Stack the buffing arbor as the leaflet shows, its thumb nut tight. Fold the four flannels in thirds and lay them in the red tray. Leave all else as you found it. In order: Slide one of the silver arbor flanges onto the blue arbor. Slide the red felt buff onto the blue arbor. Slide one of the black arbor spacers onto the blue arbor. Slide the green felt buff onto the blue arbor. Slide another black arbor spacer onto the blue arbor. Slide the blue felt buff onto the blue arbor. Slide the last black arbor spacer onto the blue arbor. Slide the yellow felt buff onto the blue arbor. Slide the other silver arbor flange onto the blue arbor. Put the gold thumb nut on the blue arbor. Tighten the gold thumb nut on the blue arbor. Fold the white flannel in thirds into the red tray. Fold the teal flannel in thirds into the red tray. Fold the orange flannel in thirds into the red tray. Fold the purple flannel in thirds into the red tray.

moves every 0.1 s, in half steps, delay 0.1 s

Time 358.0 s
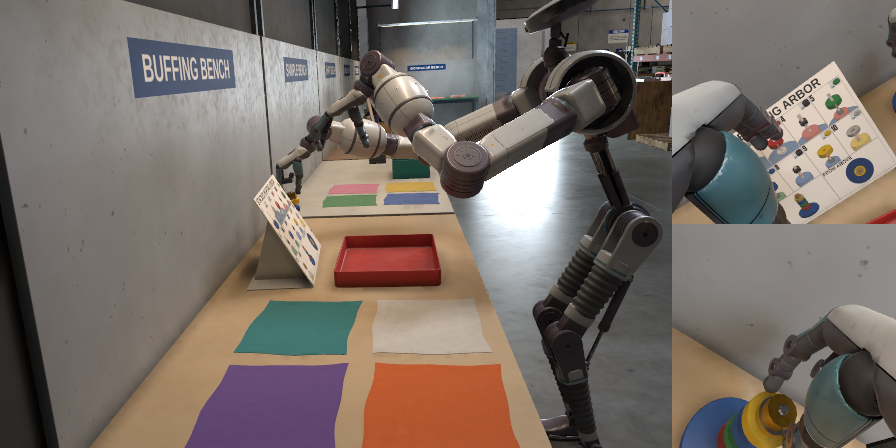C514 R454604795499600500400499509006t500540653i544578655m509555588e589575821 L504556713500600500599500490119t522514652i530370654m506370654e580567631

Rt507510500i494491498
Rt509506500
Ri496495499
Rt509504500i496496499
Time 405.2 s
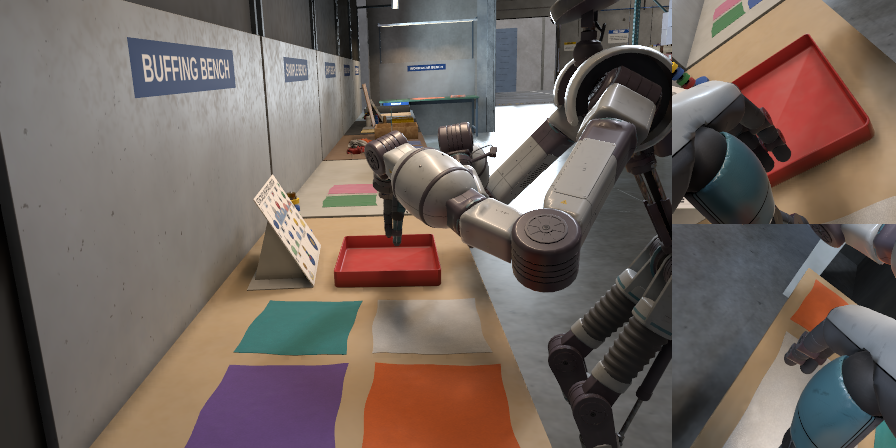C514 R580603610500600500495500400119t521486652i530628654m506630654e615613720 L533603613500600500497500400058t521481654i530403654m506403654e587584499

B499534492
B499532492
B499531492
B499529493
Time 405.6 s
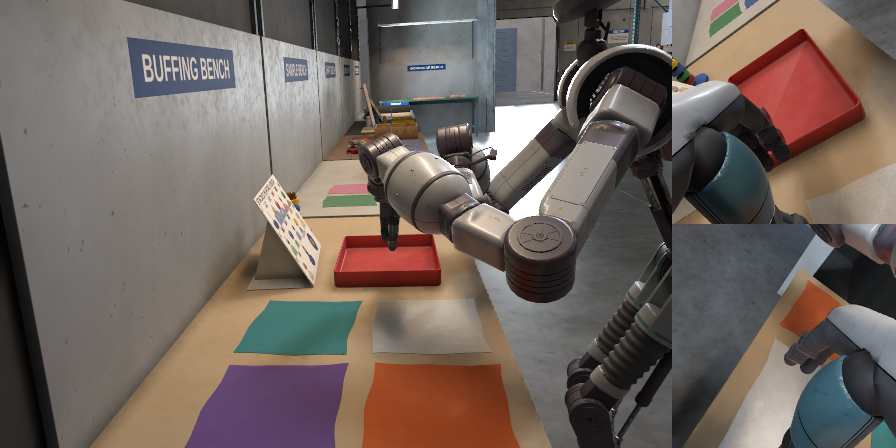C514 R577603600500600500493500400119t521486652i530628654m506630654e614613711 L530604605500600500495500400058t521481654i530403654m506403654e583584490

B499527494
B499524494
B500522494
B500520495
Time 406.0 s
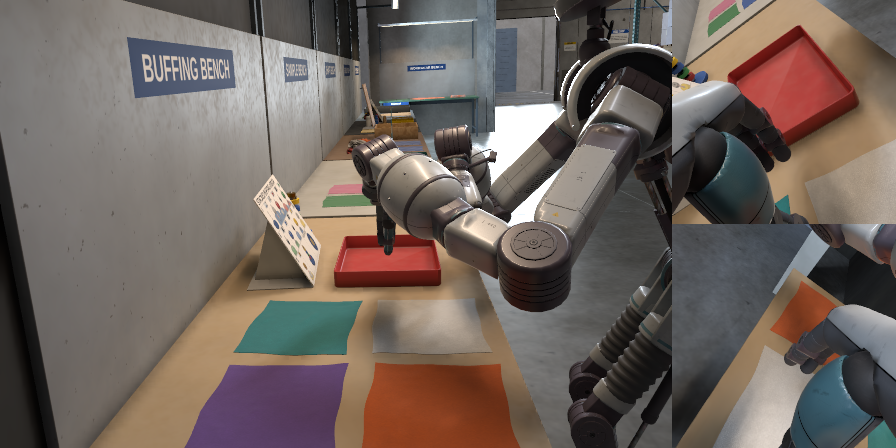C514 R574603592500600500491500400119t521486652i530628654m506630654e613613701 L527603597500600500493500400058t521481654i530403654m506403654e577584481

B500517496
B499515497
B499513497
B499510497
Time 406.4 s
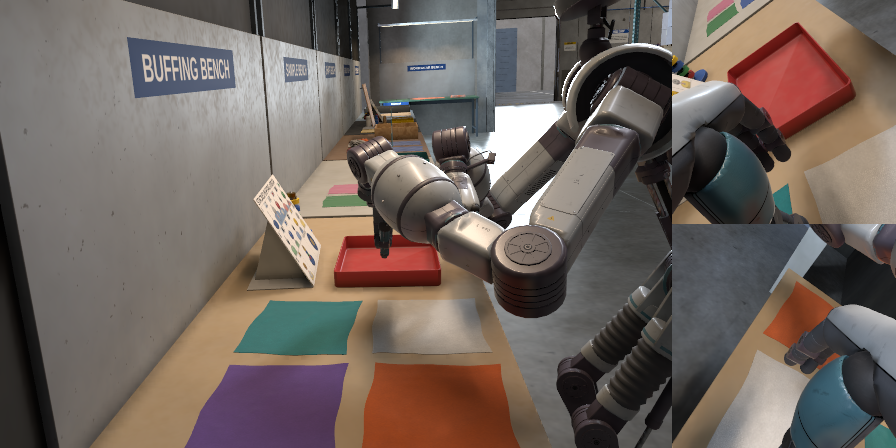C514 R571603586500600500490500400119t521486652i530628654m506630654e612613695 L525604592500600500492500400058t521481654i530403654m506403654e573584475

B500507498
B500505499
hold
hold
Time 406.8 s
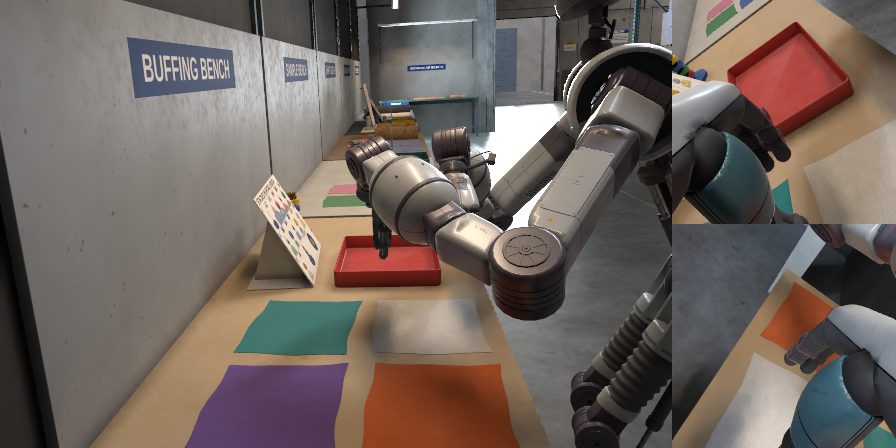C514 R570603584500600500490500401119t521486652i530628654m506630654e612613692 L524604590500600500491500400058t521481654i530403654m506403654e572584473

hold
hold
hold
hold
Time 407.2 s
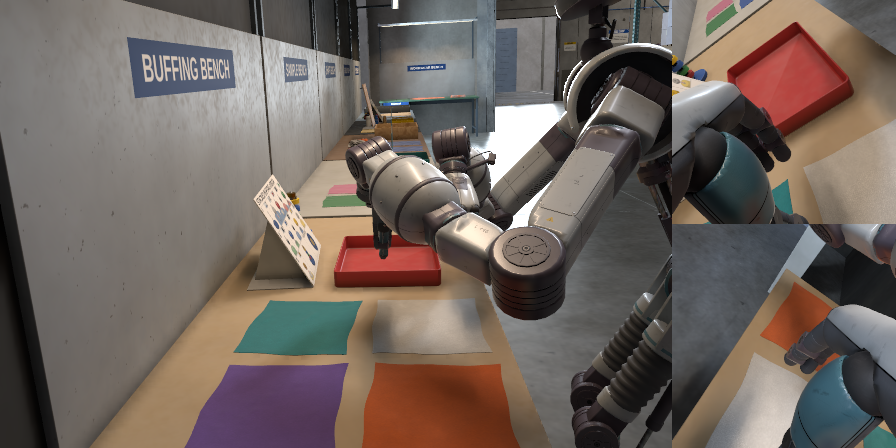C514 R571603584500600500490500401119t521486652i530628654m506630654e612613692 L524603590500600500491500400058t521481654i530403654m506403654e572584473

hold
hold
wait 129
Re493488511
Re483468535
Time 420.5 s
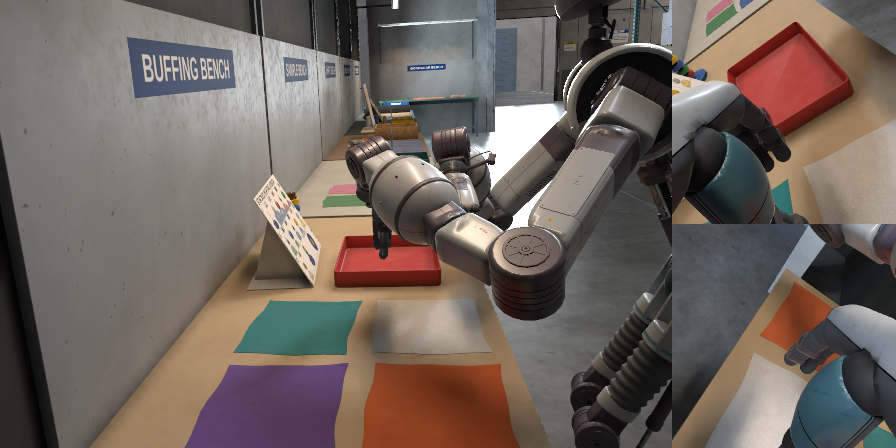C514 R571603584500600500490500401119t521486652i530628654m506630654e611613693 L524603590500600500491500400058t521481654i530403654m506403654e572584473

Re474450550
Re473442554
Re474440552
Re474438548
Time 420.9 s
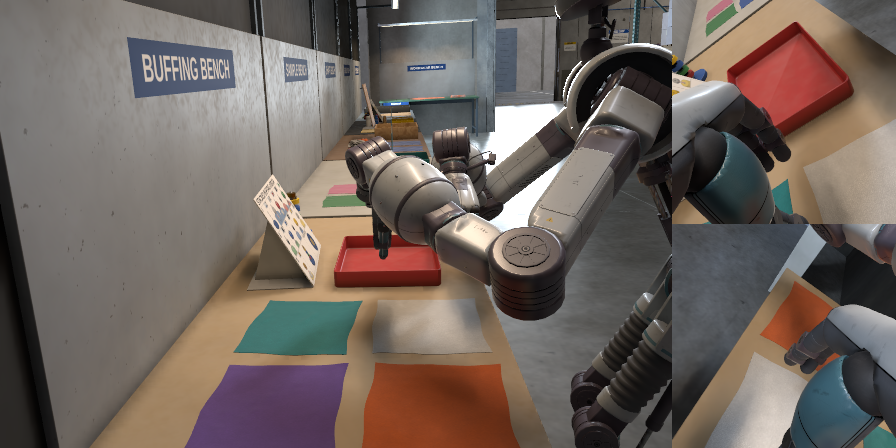C514 R571603584500600500490500401119t521486652i530628654m506630654e606601703 L524603590500600500491500400058t521481654i530403654m506403654e572584473

Re476438546
Re476436542
Re477434540
Re479438534
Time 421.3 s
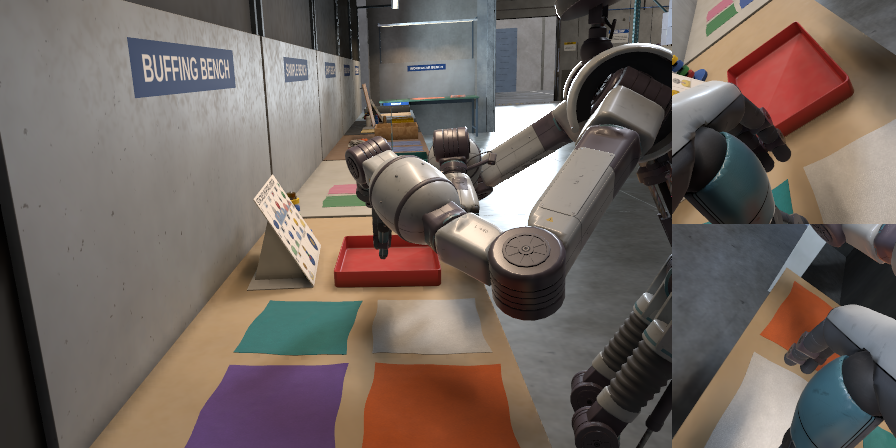C514 R571603584500600500490500401119t521486652i530628654m506630654e600588712 L524603590500600500491500400058t521481654i530403654m506403654e572584473

R500500502
Re497484510
hold
hold
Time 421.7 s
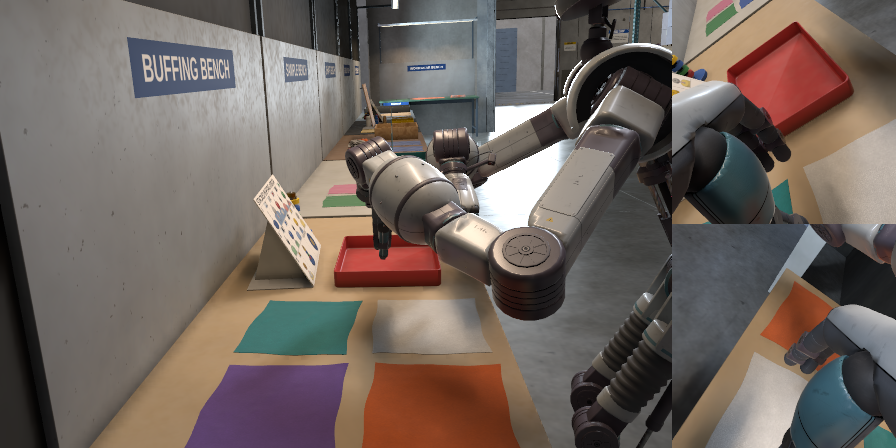C514 R571603584500600500490500401119t521486652i530628654m506630654e599582714 L524603590500600500491500400058t521481654i530403654m506403654e572584473

hold
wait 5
R500506500t500507501i500497500m500496500 L500506500t500501500i500499500m500499500
R500512500t500511501i500494500m500493500 L500512500
R502520502t500512501i500492500m500490500 L500520502
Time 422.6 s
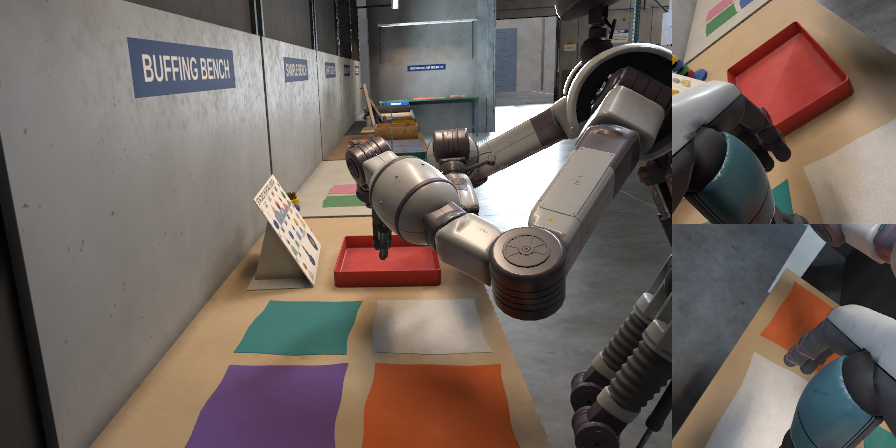C514 R571604584500600500490500401115t521491653i530624655m506628654e599583714 L524604590500600500491500400058t521481654i530403654m506403654e572584473

R502526502t500511500i500493499m500489500 L500526502
R502534504t500511500i500492499m500489500 L500534502
R502538504t500511500i500491500m500489501 L500536504
R502538504t500511500i500490500m500489500 L502538504500502500500
